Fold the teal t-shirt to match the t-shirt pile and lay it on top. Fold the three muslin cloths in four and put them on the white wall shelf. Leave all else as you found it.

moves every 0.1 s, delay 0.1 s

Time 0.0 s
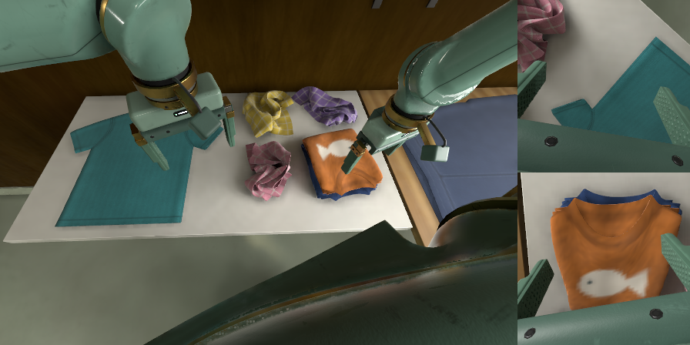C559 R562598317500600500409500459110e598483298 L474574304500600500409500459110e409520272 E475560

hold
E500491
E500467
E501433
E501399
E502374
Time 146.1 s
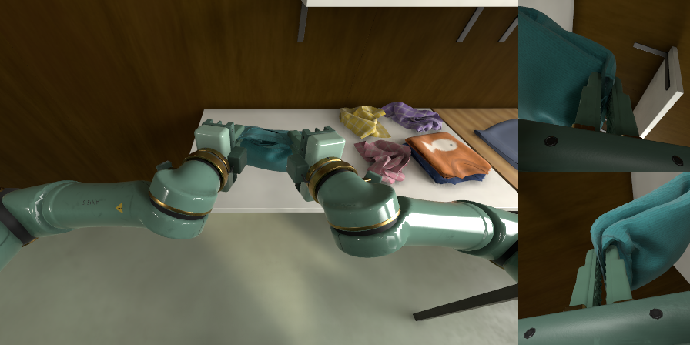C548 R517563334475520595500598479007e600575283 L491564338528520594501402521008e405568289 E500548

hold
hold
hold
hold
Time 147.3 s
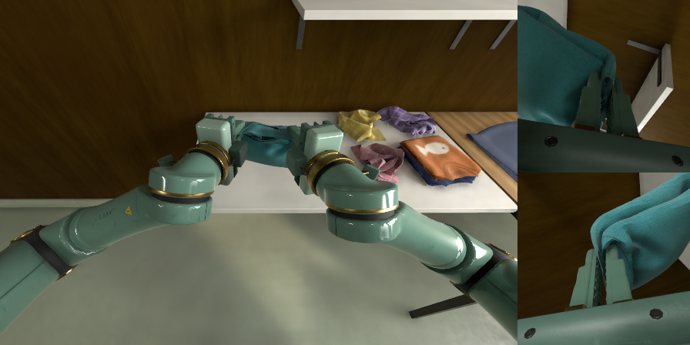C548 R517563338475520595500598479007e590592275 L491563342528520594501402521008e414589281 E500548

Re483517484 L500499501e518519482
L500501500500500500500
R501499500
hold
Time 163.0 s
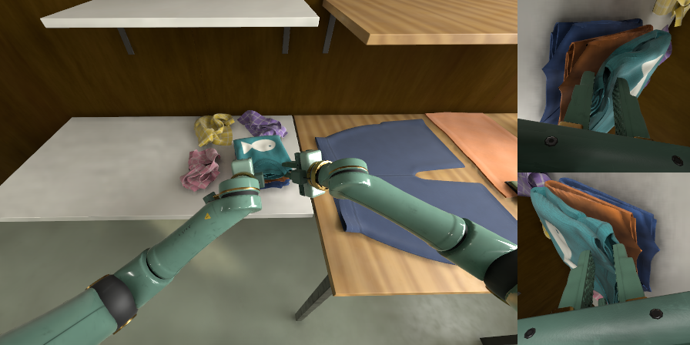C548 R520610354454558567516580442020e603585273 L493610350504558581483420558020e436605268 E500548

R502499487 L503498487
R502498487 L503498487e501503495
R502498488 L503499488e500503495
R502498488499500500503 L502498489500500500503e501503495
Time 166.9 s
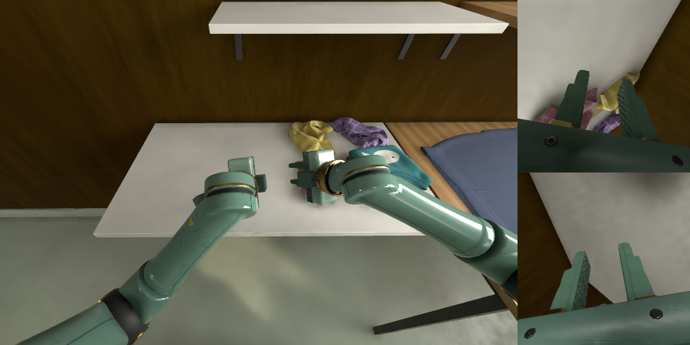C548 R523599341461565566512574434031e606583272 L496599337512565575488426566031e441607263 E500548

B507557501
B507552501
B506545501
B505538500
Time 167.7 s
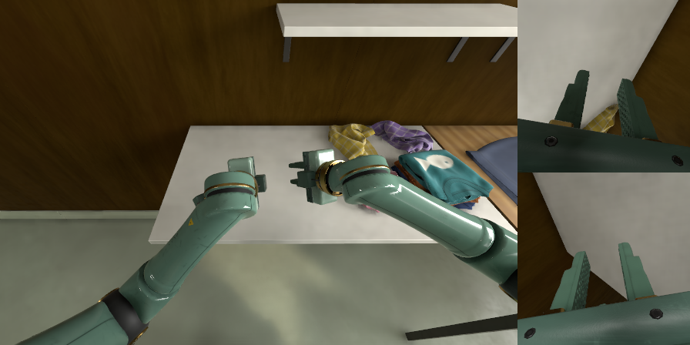C548 R523599341462565566512574434031e606583272 L496599337513565575488426566031e442607263 E500548

hold
hold
hold
hold
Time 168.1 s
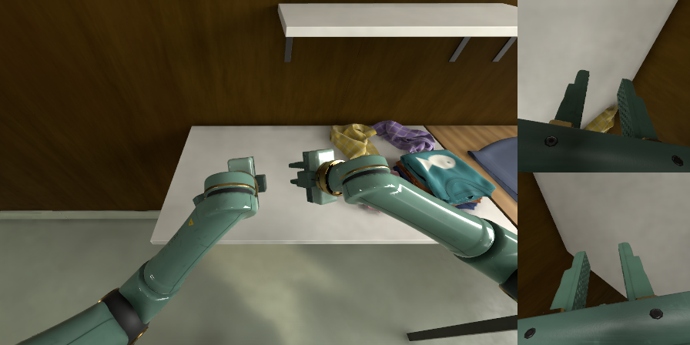C548 R523599341461565566512574434031e606583272 L496599337512565575488426566031e441607263 E500548

R502499501498503501500 L498499499500501500500
R504499503496506503500 L497498499499502499500
R505499505494510505500 L494498500498502499500
R507500506493513506500 L492497500498503498500
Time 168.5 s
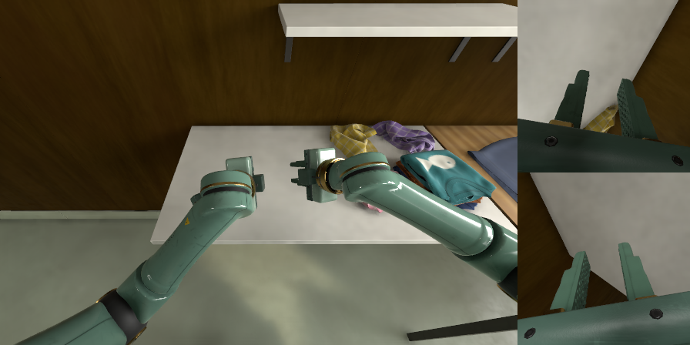C548 R524599342464566566503571430031e605583273 L495598337515565574489427567031e440607263 E500548

R509500507492514506500 L492497499498504498500
R509500507492514506500 L491496499498504498503
R509500506491514507500 L491497499498504498500
R510500506491514507500 L491497499498503498500
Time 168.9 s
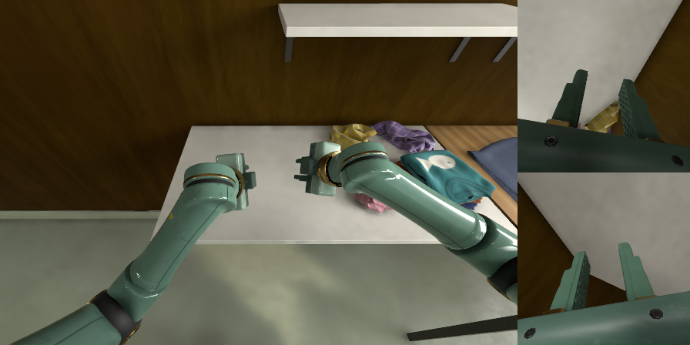C548 R528599345471571564482561423031e603584275 L491597337521567571491429570034e436607263 E500548

R510500506492514507500 L491496499498503498500
R510500507492514506500 L490496499498504499500
R510499506492514506500 L490497499498504499500
R510499506491514506500 L490497499498503498503
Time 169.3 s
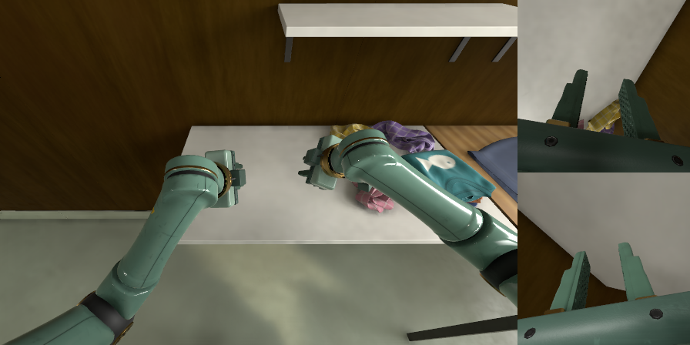C548 R532599348476576560461549422031e601583276 L487596336526568568493431572034e433607263 E500548

R511500506491514507500 L490497499498503498500
R511500506492514507500 L490496498498504498500
R511500506492514506500 L490496498498504498500
R511500506492514506500 L489496498498504498500
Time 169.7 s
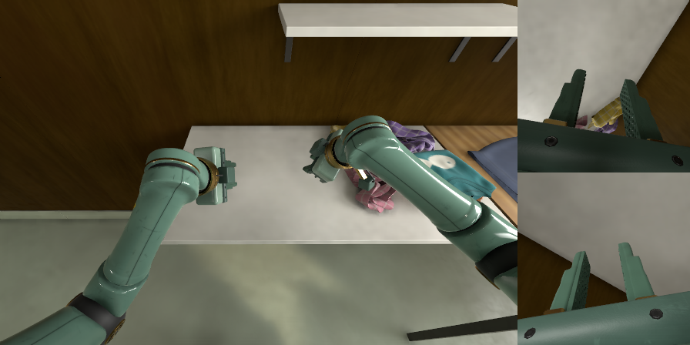C548 R536599350480581555441535427031e600582278 L483595336531570565495433574037e429606263 E500548

R511500506491514507500 L490496499498504498500
R511500506491514507500 L490496499498503498500
R512500506492514507500 L489496498498503498500
R512500505492514506500 L489496498498504498503
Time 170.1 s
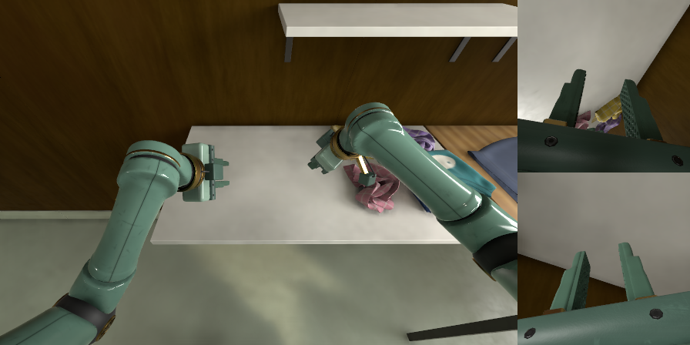C548 R541600353482586548425520437031e600580280 L479593335536570561497435576037e424605263 E500548

R512500505491514506500 L489496498498504499500
R512500505491514506500 L489496498498504498500
R512500506492514507500 L489496498498504498500
R513500505493515506500 L489496498498503498500
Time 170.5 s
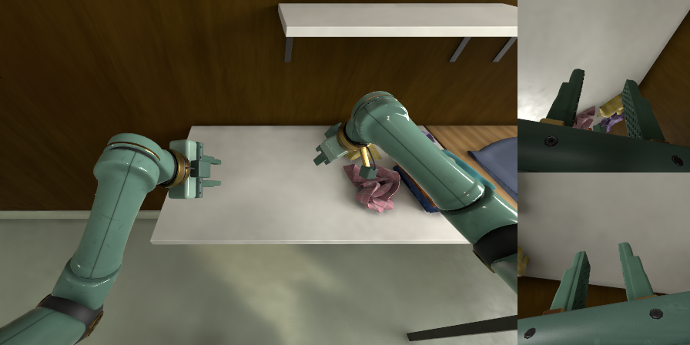C548 R546600355483590541412505452031e600578282 L474592335542571557500438578040e419604264 E500548

R513500505494516504500 L488496498497502498500
R513500505496517502500 L488495498496502497503
R514501505497517500500 L488495498496502497500
R515502505498517500500 L488495497496502497500e490496500
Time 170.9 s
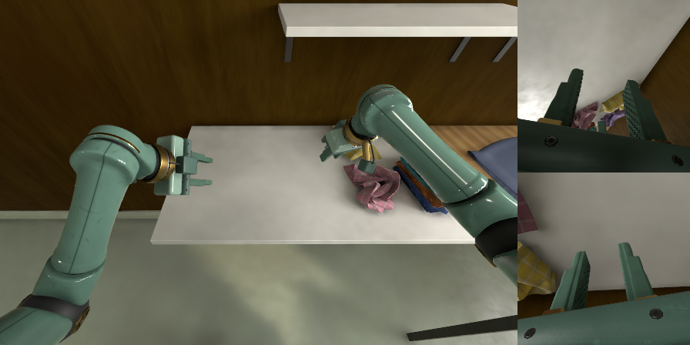C548 R551600358488592538403499474031e600576283 L469590334546572552500441581043e413601264 E500548

R516502505498517500500 L487495497496502497500
R516502504497518500500 L487495497496502496500
R515502504497518500500 L487495497496502496500
R515503504497517500497 L487495497496502497504
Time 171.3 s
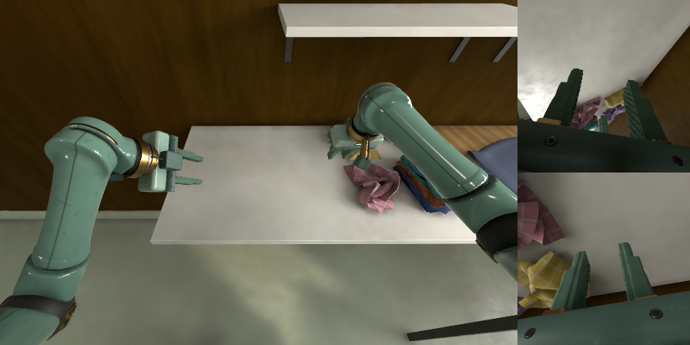C548 R558602360498593536400498500031e600574284 L464588333551572546500446584043e408599264 E500548

R516504504498517500497 L487494496497502497500
R516504504498518500500 L486494496497502497500
R516504504498518500500 L486495496496502496500
R516505504497517500500 L486495497496502496500
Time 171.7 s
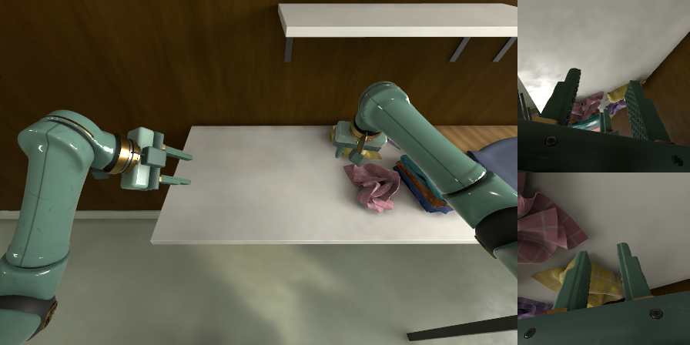C548 R564603362506594532403498525028e599573286 L458586331555572541500450587047e402596263 E500548

R515506504497517500500 L487495497496502497500e490494499
R514505505497517500500 L486495497496502497503
R513505505498518500500 L486495497496502497500
R513507504498517500500 L485496497496502497504
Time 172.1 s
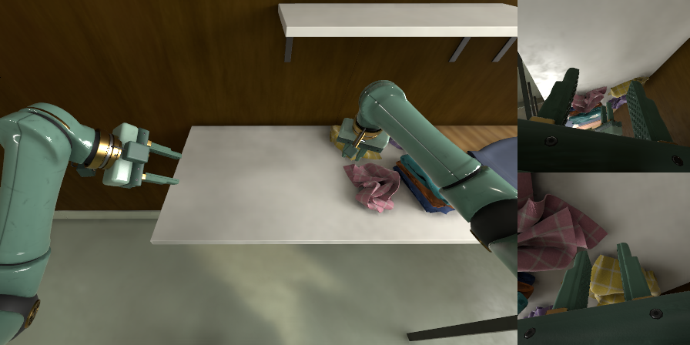C548 R570606364513596526412499548028e597571288 L453584330560572535500456590050e397594262 E500548

R512509504498515500500 L485496496496502496500
R511511505498513501500 L485496497495502496504
R510514505499511501500 L485497497495502496500
R509517505499510501500 L485497497495501496500
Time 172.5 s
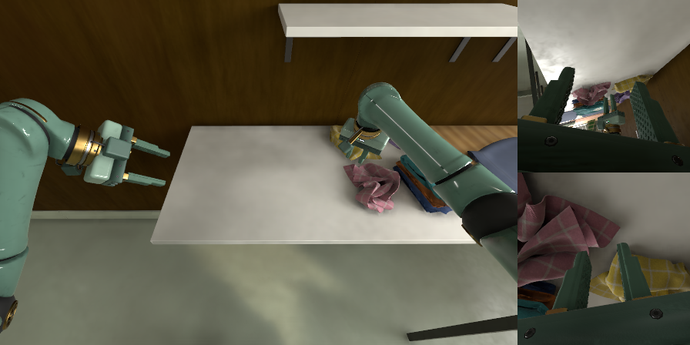C548 R575611366517597520424500564028e595571289 L446583329565571529501462592058e392590260 E500548

R507516504499508501500 L488498497496501497500e494496498
R505511503499506501500 L491498498497501498500
R503505501500503500500 L495499499
R501501500 L498499499500500500503
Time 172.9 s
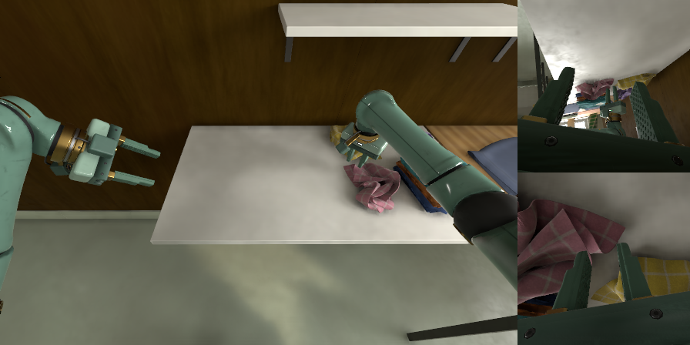C548 R577616367517597517430500571028e592572290 L442582328567570525501466594058e390589260 E500548

hold
hold
hold
hold
R498501499498500502500
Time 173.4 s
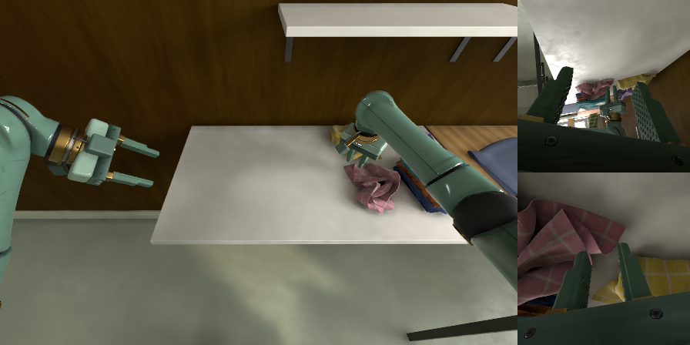C548 R577616367517597517430500571028e592572290 L442582328567570525501466594061e390589259 E500548

R496502500496500504497
R493504500494500507500
R492506500493501508500
R494508500492501508500
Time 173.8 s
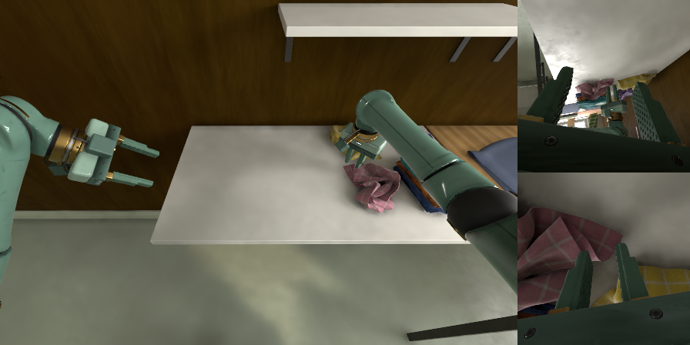C548 R575618367509599509430500572025e589570292 L442582328567570525501466594061e390589260 E500548

R496508500493500507500
R499509499496500504500
R500509499
R500508499
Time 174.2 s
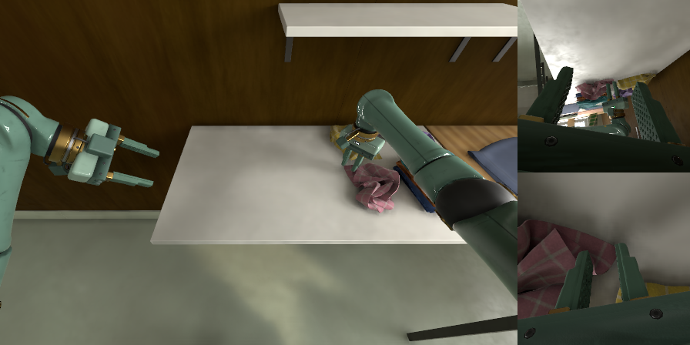C548 R574622367503600502430500572025e585569295 L442582328567570525501466594061e390589260 E500548

R500506500
R500503500
R500501499500500500497
R500499499500500500509
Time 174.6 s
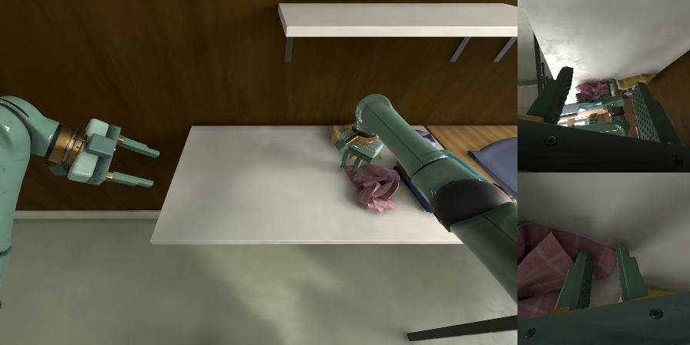C548 R574624367503600502430500572022e585570294 L442582328567570525501466594061e390589260 E500548

hold
R500499500
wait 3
R500501500
R500504500
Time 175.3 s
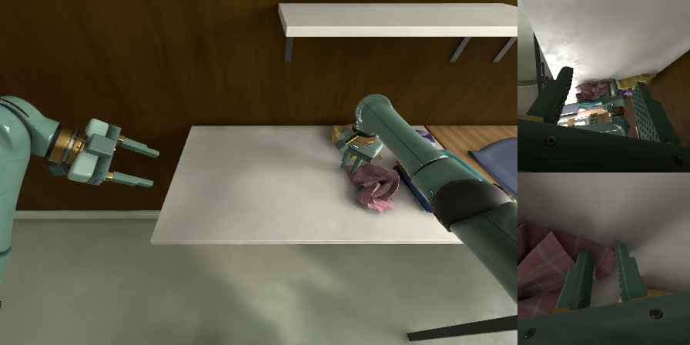C548 R574624367503600502430500572024e585570295 L442582328567570525501466594061e390589260 E500548

R500505499
R500505499
hold
hold
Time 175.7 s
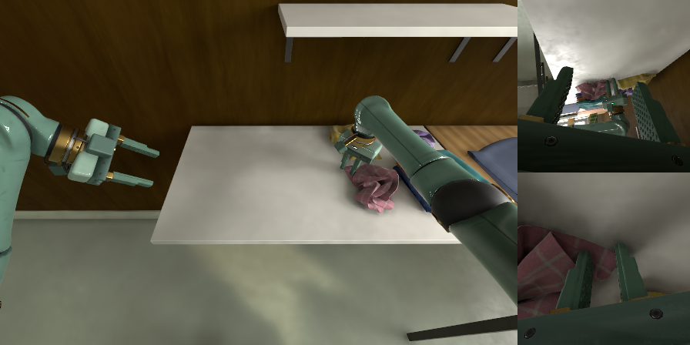C548 R574625368503600502430500572024e584570295 L442582328567570525501466594061e390589260 E500548

hold
R500503499
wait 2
R500502499501500501494
hold
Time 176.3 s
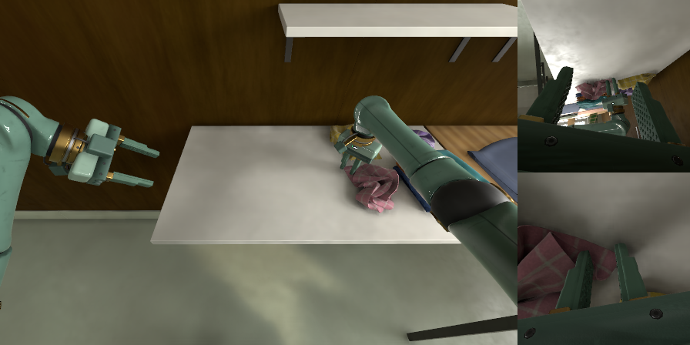C548 R574625368503600502430501572022e585570295 L442582328567570525501466594061e390589260 E500548

hold
R500503499500500500500
R500503499500500500495
hold
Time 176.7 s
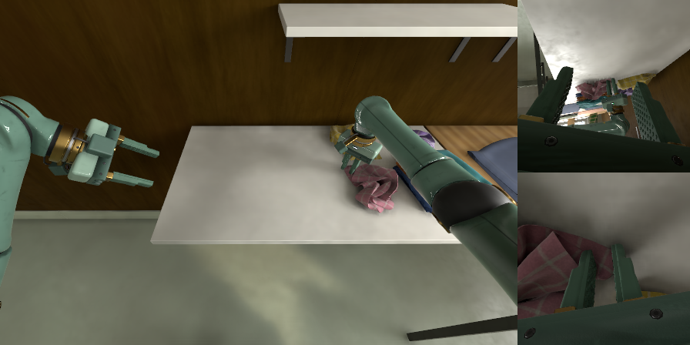C548 R574625368503600503430500572013e585570295 L442582328567570525501466594061e390589260 E500548

R500502500
hold
R500502500500500500496
hold
R500503499
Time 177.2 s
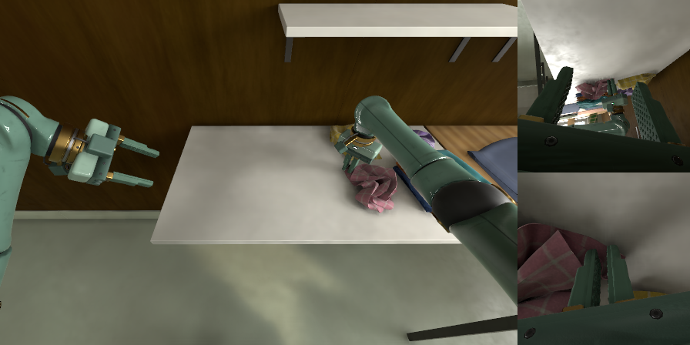C548 R574625368503600502430500572009e584570295 L442582328567570525501466594061e390589260 E500548

hold
R500502499500500500497
hold
R500503500500500501505
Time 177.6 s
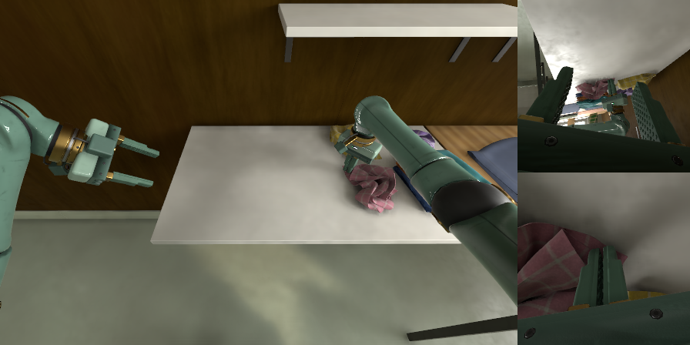C548 R574625368503600502430500571002e585570295 L442582328567570525501466594061e390589260 E500548

hold
R500502499500500500495
hold
hold
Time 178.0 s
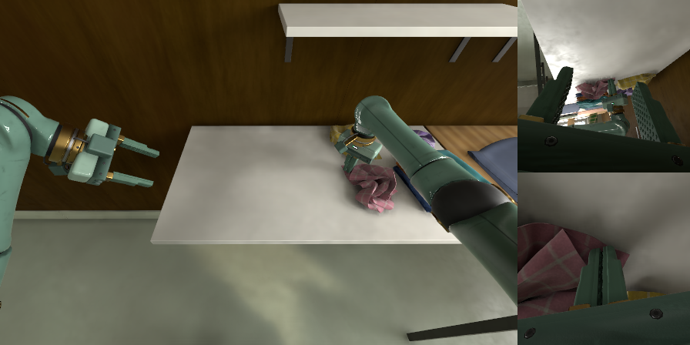C548 R574625368503600502430500571000e585570295 L442582328567570525501466594061e390589260 E500548

hold
hold
R501503499
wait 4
R500499499
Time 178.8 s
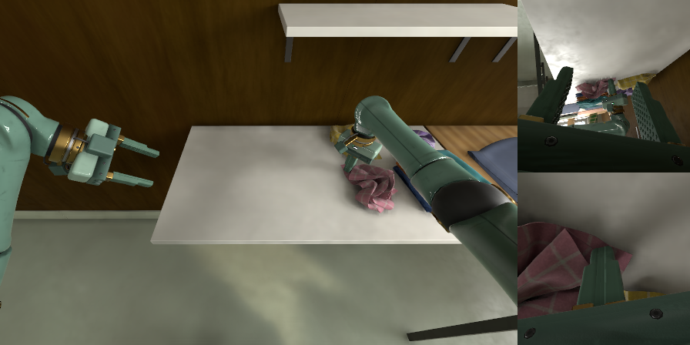C548 R574625368502600502430500571000e585570295 L442582328567570525501466594061e390589260 E500548

R500495499
R499489499
R497485499501499499500
R495484499502499498500
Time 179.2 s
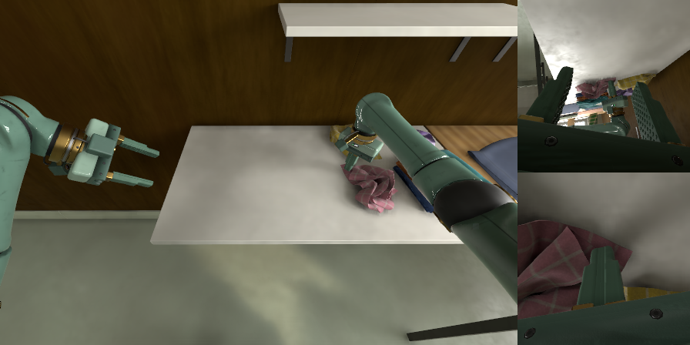C548 R573621367503600503430500571000e586569294 L442582328567570525501466594061e390589260 E500548

R494485498503498498500
R493485496503498498500
R492486494502498497500
R490486494502498497500
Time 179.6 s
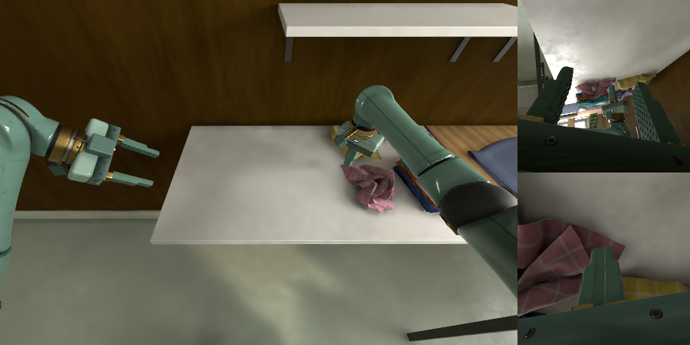C548 R570615366507600507428500569000e588570293 L442582328567570525501466594061e390589260 E500548

R490487494502498498500
R492490494502499498500
R493494495
R495497497
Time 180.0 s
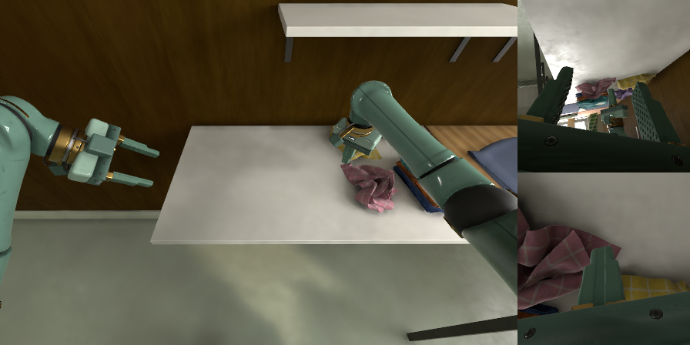C548 R567611364509599510427500568000e589571292 L442582328567570525501466594061e390589260 E500548

R498498499500499500500
hold
hold
R501500500500503500510
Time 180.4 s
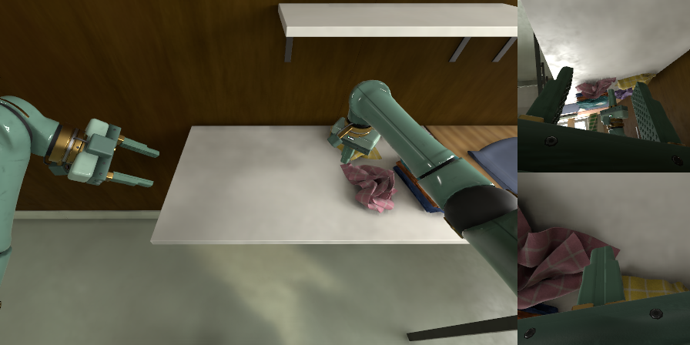C548 R566611364509599510426500567000e589571292 L442582328567570525501466594061e390589260 E500548

R502500501499507501509
R504501502499511502500
R505502503499514503505
R505503502499515502500
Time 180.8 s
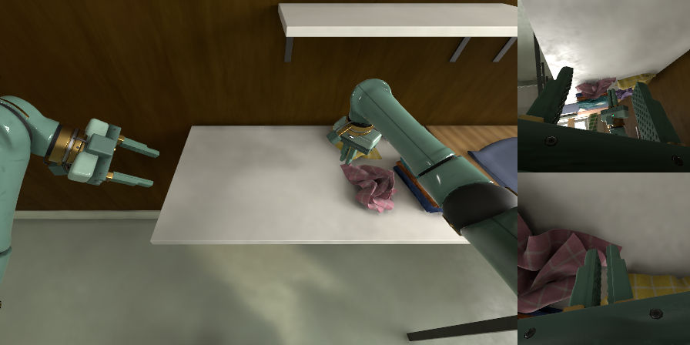C548 R568611365508599508436499577013e588570293 L442582328567570525501466594061e390589260 E500548

R505504502498515502506
R504505502498515503500
R504505502499515503505
R503506502499514502500
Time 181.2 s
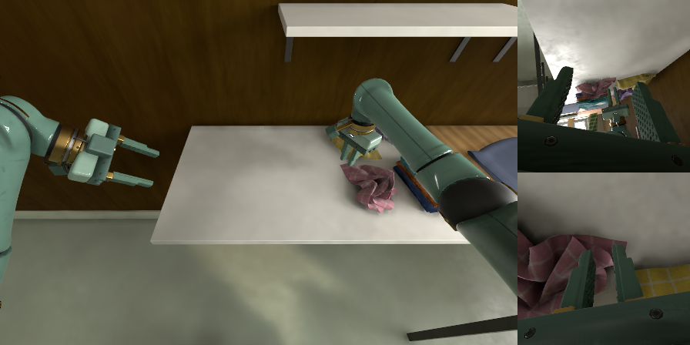C548 R569614366506600503455500589024e586568294 L442582328567570525501466594061e390589259 E500548

R503507501499514502500
R503509501499514502500
R503511500499513502500
R502514500500512503500
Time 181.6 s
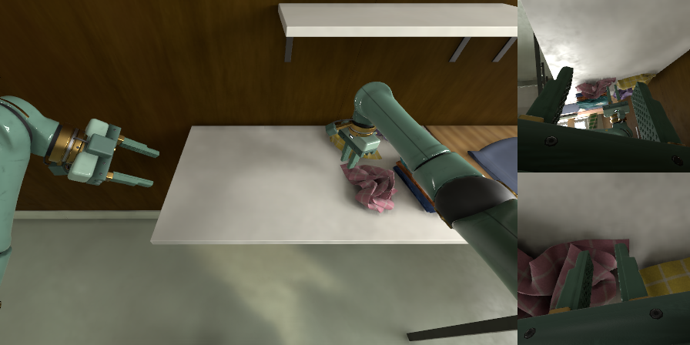C548 R571617366503600500473500596024e585568295 L442582328567570525501466594061e390589260 E500548

R502516500500511502503
R502514500500509502500
R500510500500506501500
R500505500
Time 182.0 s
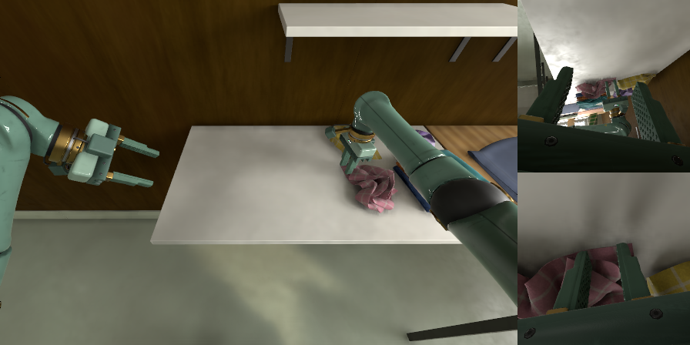C548 R571623366500600500486500599027e584570295 L442582328567570525501466594061e390589259 E500548

R500502499500501500500
hold
hold
hold
R500501500
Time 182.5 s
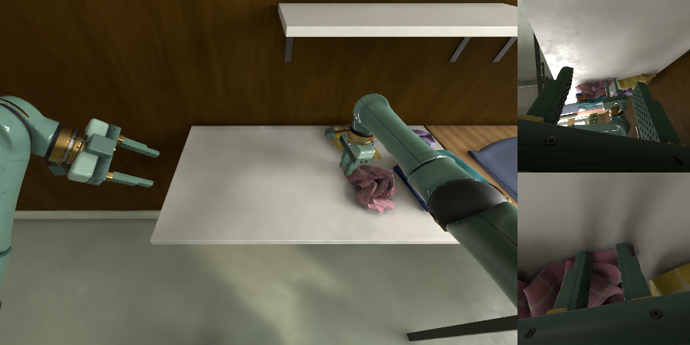C548 R571624366500600500487500599027e584570295 L442582328567570525501466594061e390589260 E500548

R500504500
R500505500
R500505499
R500505499501500500497
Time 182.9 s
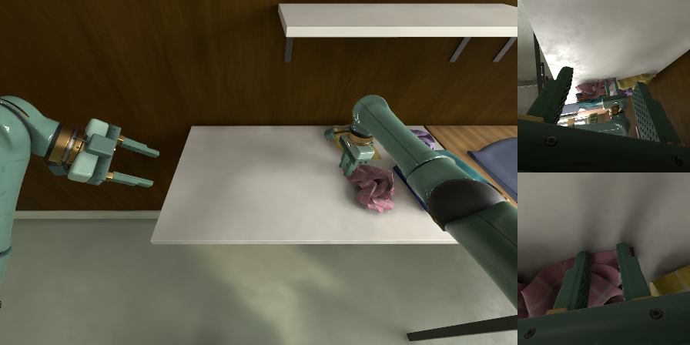C548 R571625367500600500487500599027e583570295 L442582328567570525501466594061e390589260 E500548

R500504499500500500496
R500503500
R500503500500500500503
hold
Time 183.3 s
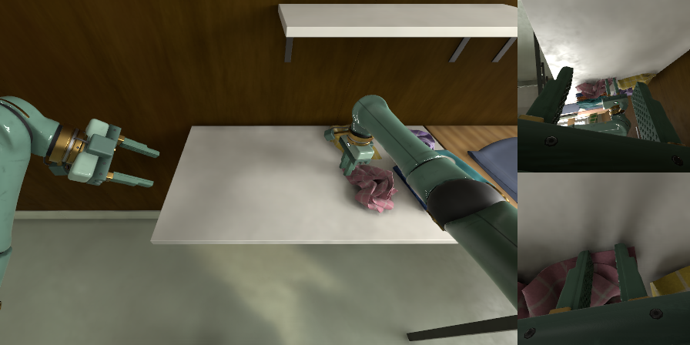C548 R571625367501600499487501599026e583570295 L442583328567570525501466594061e390589260 E500548

hold
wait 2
R501502499500500498500
R501502499500500496500
R501501500500500495500
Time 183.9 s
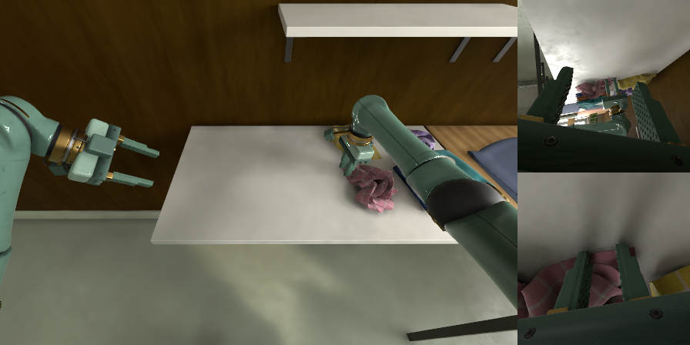C548 R571625366502600499487501599026e582570295 L442582328567570525501466594061e390589260 E500548

R501500500500500495500
R501500500500500495500
R501499499500499495500
R501499499500499496500
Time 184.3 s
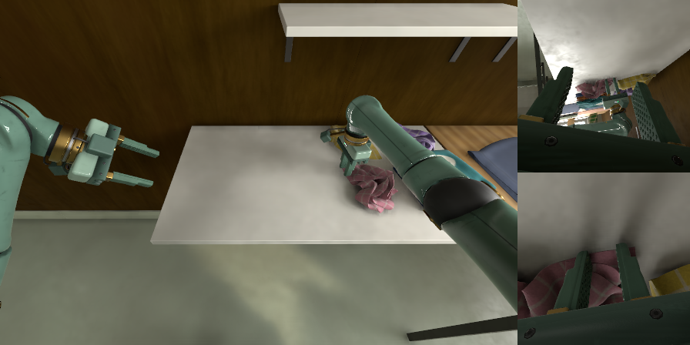C548 R572625367510600499487502599026e581570296 L442582328567570525501466594061e390589260 E500548

hold
hold
R500500500
R500502500
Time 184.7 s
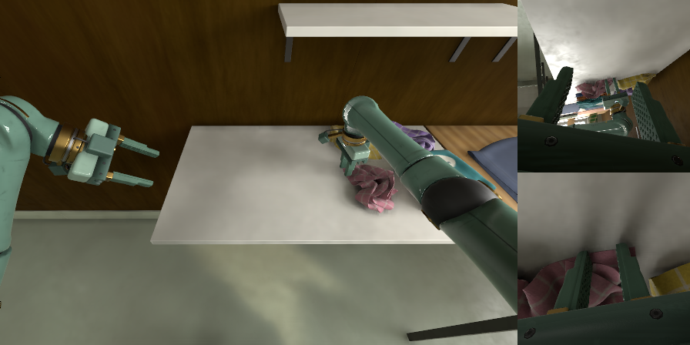C548 R572625366512599499487503599026e581570296 L442582328567570525501466594061e390589260 E500548

R500503500
R500504499
hold
hold
hold
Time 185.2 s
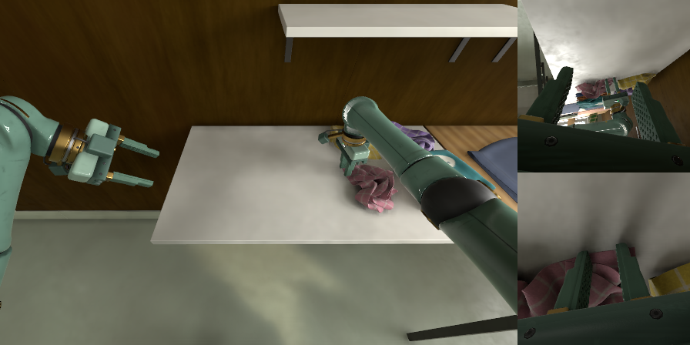C548 R572625367512599499487502599026e581570296 L442582328567570525501466594061e390589260 E500548

hold
hold
R500503499
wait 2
R500503499499500501495
hold
R500503498
hold
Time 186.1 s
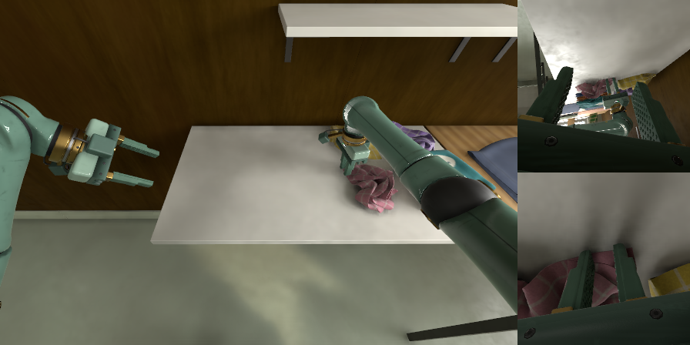C548 R572625367512599499487502599021e581570296 L442582328567570525501466594061e390589260 E500548

R500503498500500500495
hold
R501503498
hold
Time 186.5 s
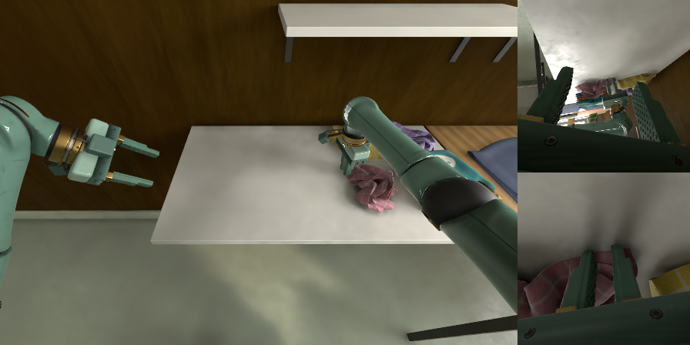C548 R572625366512599500487502599016e581570296 L442582328567570525501466594061e390589260 E500548

R501503498499500500496
R500503497
R500503497499500500496
hold
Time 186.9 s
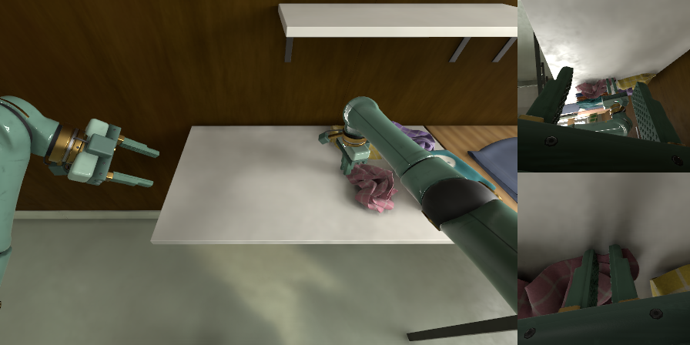C548 R572625366512599499487502599008e581570296 L442582328567570525501466594061e390589260 E500548

R501503498
hold
R501503498500501500497
R501503497
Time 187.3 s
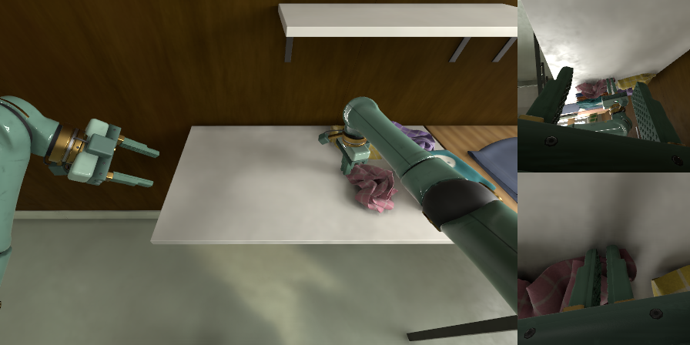C548 R572625366512599499487502599001e581570295 L442582328567570525501466594061e390589260 E500548

R501503497499500500506
hold
hold
R500503499500500500495
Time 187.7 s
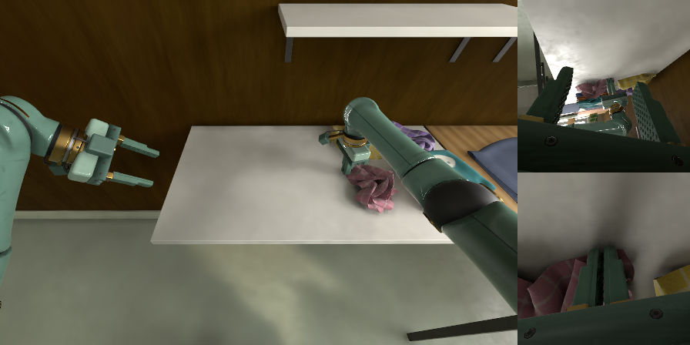C548 R572625365512599499487503599004e582571295 L442582328567570525501466594061e390589260 E500548

hold
hold
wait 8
R500503499500500501500
R500503499500500503500
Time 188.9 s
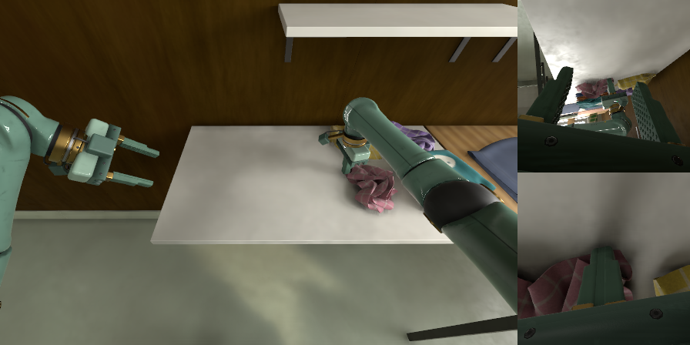C548 R572625365512599499487502599000e582571295 L442582328567570525501466594061e390589260 E500548

R499503499500500505500
R498503499500500507500
R497502499500500508500
R496503499500499507500
